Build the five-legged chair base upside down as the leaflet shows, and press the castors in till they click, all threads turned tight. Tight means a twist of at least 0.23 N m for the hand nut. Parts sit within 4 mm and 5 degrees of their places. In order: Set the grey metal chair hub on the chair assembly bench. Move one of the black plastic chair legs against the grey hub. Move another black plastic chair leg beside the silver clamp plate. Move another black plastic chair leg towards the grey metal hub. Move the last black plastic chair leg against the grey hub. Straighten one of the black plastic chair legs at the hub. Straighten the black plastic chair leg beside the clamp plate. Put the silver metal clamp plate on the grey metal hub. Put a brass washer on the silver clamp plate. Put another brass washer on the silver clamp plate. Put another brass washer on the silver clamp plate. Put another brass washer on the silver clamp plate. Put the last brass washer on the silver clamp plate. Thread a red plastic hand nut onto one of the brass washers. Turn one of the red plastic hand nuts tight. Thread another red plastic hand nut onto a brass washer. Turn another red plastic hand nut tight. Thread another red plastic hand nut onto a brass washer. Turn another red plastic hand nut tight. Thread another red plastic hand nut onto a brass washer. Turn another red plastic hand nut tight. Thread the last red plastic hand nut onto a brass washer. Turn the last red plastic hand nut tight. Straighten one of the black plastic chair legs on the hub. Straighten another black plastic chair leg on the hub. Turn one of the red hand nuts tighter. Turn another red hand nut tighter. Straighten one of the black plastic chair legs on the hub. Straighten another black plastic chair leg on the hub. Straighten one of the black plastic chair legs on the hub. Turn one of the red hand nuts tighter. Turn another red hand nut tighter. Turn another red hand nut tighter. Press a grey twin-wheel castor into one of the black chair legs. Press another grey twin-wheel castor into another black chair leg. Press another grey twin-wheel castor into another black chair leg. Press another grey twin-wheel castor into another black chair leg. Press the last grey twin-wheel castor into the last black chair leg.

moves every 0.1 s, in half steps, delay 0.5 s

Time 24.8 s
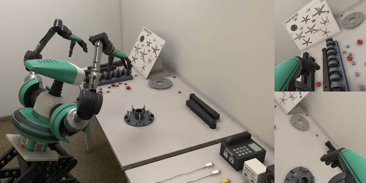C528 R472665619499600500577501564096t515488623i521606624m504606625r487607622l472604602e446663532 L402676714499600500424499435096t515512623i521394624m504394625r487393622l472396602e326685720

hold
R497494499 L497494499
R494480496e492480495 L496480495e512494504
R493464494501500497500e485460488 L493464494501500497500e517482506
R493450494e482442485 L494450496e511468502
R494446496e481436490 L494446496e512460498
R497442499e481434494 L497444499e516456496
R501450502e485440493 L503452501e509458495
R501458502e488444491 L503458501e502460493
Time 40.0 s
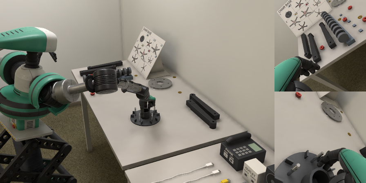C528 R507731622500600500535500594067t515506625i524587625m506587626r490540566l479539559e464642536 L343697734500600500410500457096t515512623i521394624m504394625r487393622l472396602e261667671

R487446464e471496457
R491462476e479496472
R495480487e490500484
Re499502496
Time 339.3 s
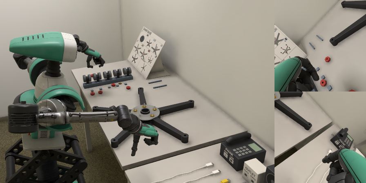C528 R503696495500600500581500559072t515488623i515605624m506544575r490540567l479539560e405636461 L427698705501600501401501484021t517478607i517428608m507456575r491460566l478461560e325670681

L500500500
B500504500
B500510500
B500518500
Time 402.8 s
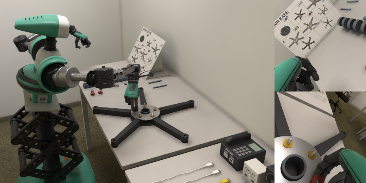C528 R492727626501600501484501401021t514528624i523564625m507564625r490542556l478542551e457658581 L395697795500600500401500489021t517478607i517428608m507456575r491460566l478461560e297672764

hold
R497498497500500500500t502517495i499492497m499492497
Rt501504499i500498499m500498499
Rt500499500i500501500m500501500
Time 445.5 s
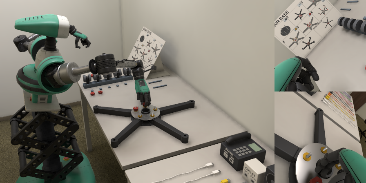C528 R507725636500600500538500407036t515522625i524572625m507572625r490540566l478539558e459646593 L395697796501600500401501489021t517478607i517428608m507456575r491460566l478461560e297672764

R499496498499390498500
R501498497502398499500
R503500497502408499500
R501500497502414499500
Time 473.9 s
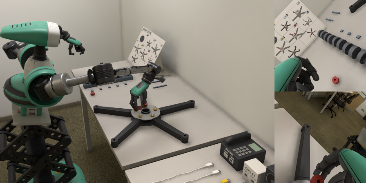C528 R499715609498600497416497446021t515528624i524563625m506564625r490543556l478542551e458651576 L390697761500600500401501489021t517478607i517428608m507456575r491460566l478461560e291672730

R501522504
R500514500
R499510498
R500508500
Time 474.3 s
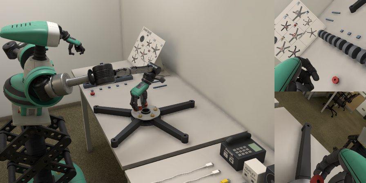C528 R499717610499600498416498446021t515528624i524563625m506564625r490543556l478542551e458652576 L390697761501600500401501489021t517478607i517428608m507456575r491460566l478461560e291672730

R500508500
R500508500
hold
R500506500
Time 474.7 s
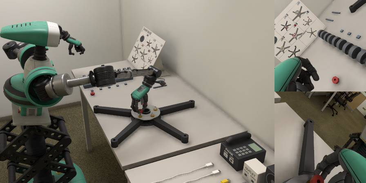C528 R500721610499600499416499446021t515528624i524563625m506564625r490543556l478542551e459655577 L390697761500600500401501489021t517478607i517428608m507456575r491460566l478461560e291672730

hold
R500504500
R500492500
R500476500
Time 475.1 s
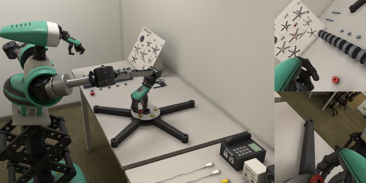C528 R500722610499600499416499446021t515528624i524563625m506564625r490543556l478542551e459655577 L389697761501600500401501489021t517478607i517428608m507456575r491460566l478461560e291672730

R500466500e496480500
R498466501
R498478501
Rt501518495i498491498m500492497
R502498499t501514496i498493498m500493497
hold
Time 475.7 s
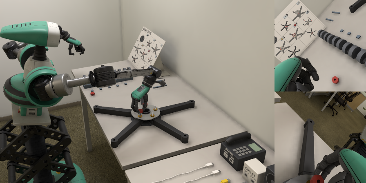C528 R500720610499600499416499446021t515528624i524563625m506564625r490543556l478542551e459654577 L390697761500600500401500489021t517478607i517428608m507456575r491460566l478461560e291672730

hold
R497498499501500497500
R497498499503500497500
hold
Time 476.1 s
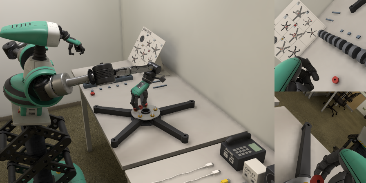C528 R500716611499600499416499446021t515528624i524564625m506564625r490543556l478542551e458652577 L390697761501600500401501489021t517478607i517428608m507456575r491460566l478461560e291672730

R500498500
hold
hold
R497514499
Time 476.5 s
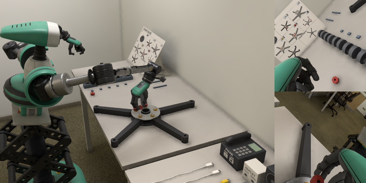C528 R500715610500600499416499446022t515527624i523564625m506564625r490543556l478542551e458652576 L390697761500600500401501489021t517478607i517428608m507456575r491460566l478461560e291672730

R497528499499500503500
R499530498
R500522500
R500514500
R500510500t500515496
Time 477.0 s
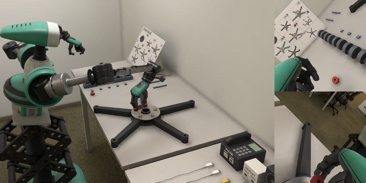C528 R500715611500600500416500446022t515527624i523564625m506564625r490543556l478542551e458651575 L390697761500600500401501489021t517478607i517428608m507456575r491460566l478461560e291672730

R500510500
R500510500
hold
hold
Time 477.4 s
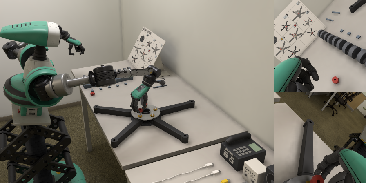C528 R499720610499600500416499446022t515527624i523564625m506564625r490543556l478542551e459654576 L390697761500600500401501489021t517478607i517428608m507456575r491460566l478461560e291672730

hold
R499504498
R499512498503500501500
R500514500e499500503
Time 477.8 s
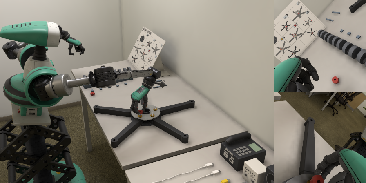C528 R499723610499600499416499446022t514527624i523564625m506564625r490543556l478542551e459655576 L390697761501600500401501489021t517478607i517428608m507456575r491460566l478461560e291672730

R500512500
hold
R500504500500506500500t501516496m500492497
R500504500498528501500t502518495i499492498m500491497
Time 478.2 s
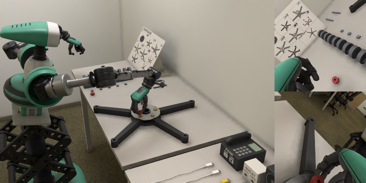C528 R499723610499600500416499446022t514527624i523564625m506564625r490543556l478542551e459656576 L390697761501600500401501489021t517478607i517428608m507456575r491460566l478461560e291672730

R498502501500556500500t502520494i499491497
R498502501500586500500t502521493i499490497m499490496
R500502500500606500500
R500500500500614500500
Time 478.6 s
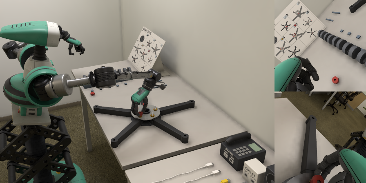C528 R499726610499600501416500446022t514527624i523563625m506564625r490543556l478542551e459656577 L390697761501600500401501489021t517478607i517428608m507456575r491460566l478461560e291672730

R499500503502616499500
R501498502502616499500
R501498502502616499500
R501498502504616499500
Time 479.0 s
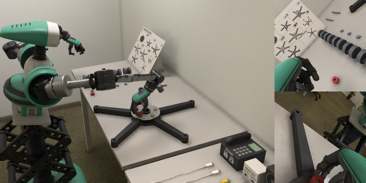C528 R499726610500600500402500480021t514528624i524563625m507564625r490543556l478542551e459658573 L390697761500600500401501489021t517478607i517428608m507456575r491460566l478461560e291672730

R501496502504614499500
R501496502504610499500
R503496503502606499500t503521494
R503494503502596499500
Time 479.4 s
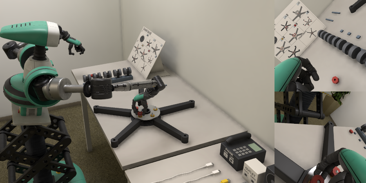C528 R499726610500600500419500558021t514528624i524563625m506564625r490543556l478542551e456660554 L390697761501600500401501489021t517478607i517428608m507456575r491460566l478461560e291672730

R503494503502586499500
R501494504504580499500
R501494504502576499500e486506484 Le500498500
R501494504502576499500e493518494
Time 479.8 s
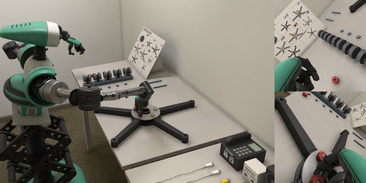C528 R499726610501600500478500598021t514528624i524563625m506564625r490543556l478542551e444660534 L390697761501600500401501489021t517478607i517428608m507456575r491460566l478461560e291672730

R503494503502578499500e504522500 Le500502500
R503492503502588499500e516520513
R504492500500602500500t505523493i498492498
R505494502500612500500
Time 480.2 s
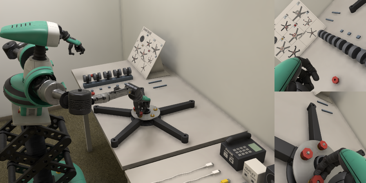C528 R499727610501600500550500586021t514527624i524562625m506564625r490543556l478542551e437659526 L390697761500600500401501489021t517478607i517428608m507456575r491460566l478461560e291672730

R505494502500614500500
R505496502500616500500e562482594
R503496501498616501500
R503496501497618503500e551488605
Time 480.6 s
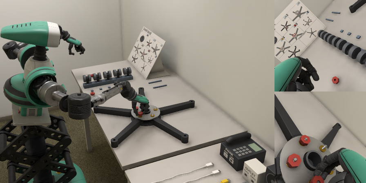C528 R499727610500600500589500545021t513527624i524562625m506564625r490543556l478542551e437663525 L390697761501600501401501489021t517478607i517428608m507456575r491460566l478461560e291672730

R502498499497618503500
R500498500497616503500e532500593
R500500500498616505500e520478590
R498502501500616504500e512460589
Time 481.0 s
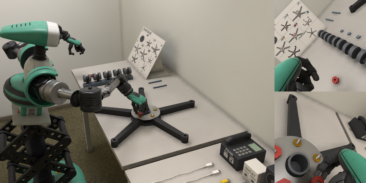C528 R500727610500600501594500466021t513527624i523562625m506564625r490543556l478542551e448661539 L390697761500600500401501489021t517478607i517428608m507456575r491460566l478461560e291672730

R498502501499614503500e505468577
R498500501499584503500e503482554
R498500501500538504500
hold
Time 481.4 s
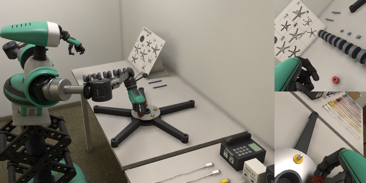C528 R500726610500600500538500407021t513527624i523562625m506564625r490543556l478542551e457661558 L390697761500600501401501489021t517478607i517428608m507456575r491460566l478461560e291672730

hold
hold
Rt504517495i499492497m500491497
Rt504515496i499493498m500493498
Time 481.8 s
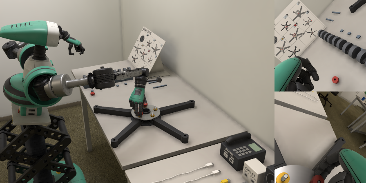C528 R500726610500600499464499407021t514528624i523563625m506564625r490543556l478542551e458654573 L389697761501600500401501489021t517478607i517428608m507456575r491460566l478461560e291672730

R498502501500502500500
Rm500493497
hold
Rt502518495i499491497m500492497
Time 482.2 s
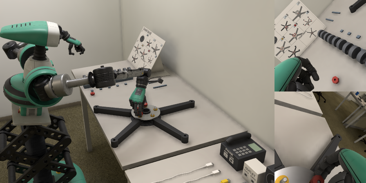C528 R500726610499600499461499408021t514528624i523563625m506564625r490543556l478542551e459654574 L390697761501600500401501489021t517478607i517428608m507456575r491460566l478461560e291672730

Rt502520494i499490497m500491497
Rt501513496i499493498m500494498
Rt500503500i499499500m500499500
Rt500499500i500501500m500501500
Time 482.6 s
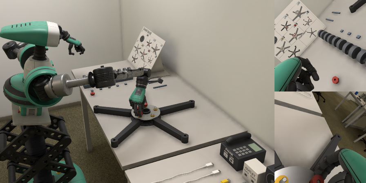C528 R499726610499600499460499408022t516528624i523564625m506564625r490543556l478542551e459654574 L390697761501600500401501489021t517478607i517428608m507456575r491460566l478461560e291672730

Rt500499500i500502500m500502500
Rt500498500i500502500m500502500
Rt500498500i500503500m500502500
Rt500495500i500506500m500505500r500499502l500499501
Rt500497500m500505500r500497503l501497503
Rr500498506l501498505
Rt499500500r500499504
R500498500500490500500l500500502
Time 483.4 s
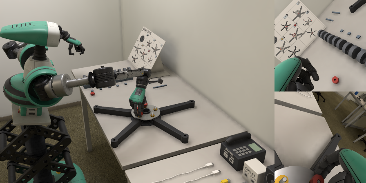C528 R499726610499600499460499408027t516525625i523566626m506567625r490543556l478542551e459654574 L390697761500600500401501489021t517478607i517428608m507456575r491460566l478461560e291672730

R500494500501466497500r500500502l500500502
R499490498502436495500r500500502
R499488498501410497500r500500502
R498490501499392498500r500500502l500500502e484466446
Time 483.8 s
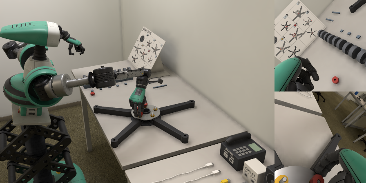C528 R499726610499600499460499408035t516522625i524572626m506572625r490540561l479539555e459654574 L390697761501600500401501489021t517478607i517428608m507456575r491460566l478461560e291672730

R499492503499384498500r500500502e477470432
R499492503500384500500r500500502e473486414
R498492501500384500500l501500501e470514400
R500494500499384498500e463538388
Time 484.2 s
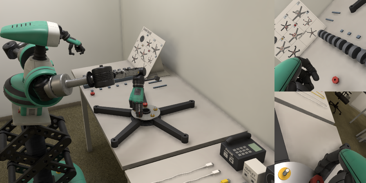C528 R500725610501600500492500400036t515522625i523572626m506572625r490540563l478539557e458652570 L390697761500600500401501489021t517478607i517428608m507456575r491460566l478461560e291672730

R500494500501384497500
R499496498501386497500
R499494498501388497500
R501496497499392498500
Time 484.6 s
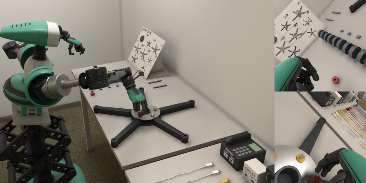C528 R499724610500600501561501421036t515522625i523572626m506572625r490540565l478539559e453647556 L390697761501600500401501489021t517478607i517428608m507456575r491460566l478461560e291672730

R503498497500402500500
R503500497502412499500
R503500497502416499500
R503500497500418500500
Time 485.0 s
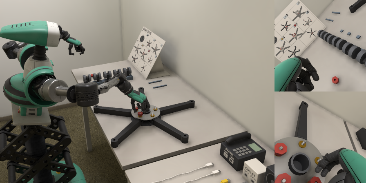C528 R499723611499600500600501493036t515522625i523572626m506572625r490540566l479539559e444654535 L390697761501600500401501489021t517478607i517428608m507456575r491460566l478461560e291672730

R503500497501418502500
R501502497501416502500
R501504497501410502500
R500504500499402503500
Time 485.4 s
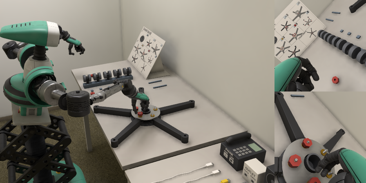C528 R499723611500600499574501568036t515522625i523572626m506572625r490540566l479539559e436660525 L390697761501600500401501489021t517478607i517428608m507456575r491460566l478461560e291672730

R501504502499392503500
R501504502501386502500e560508587
R500504500501384502500
R500504500498384501500e552506607
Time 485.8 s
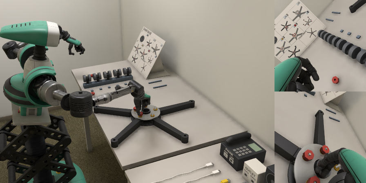C528 R499723610500600499529501596036t515522625i523572626m506572625r490540566l479539559e438662527 L390697761501600500401501489021t517478607i517428608m507456575r491460566l478461560e291672730

R500506500496382501500
R499508498496382501500e530500604
R499510498498382501500e521496592
R500508500497394499500e513496570
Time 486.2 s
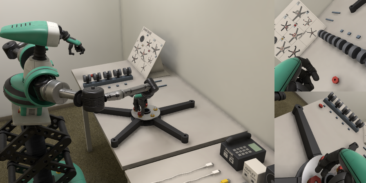C528 R499724610501600500446500584036t515522625i523572626m506572625r490540566l479539559e449664540 L390697761500600501401500489021t517478607i517428608m507456575r491460566l478461560e291672730

R500502500496434500500e504496539
hold
hold
hold
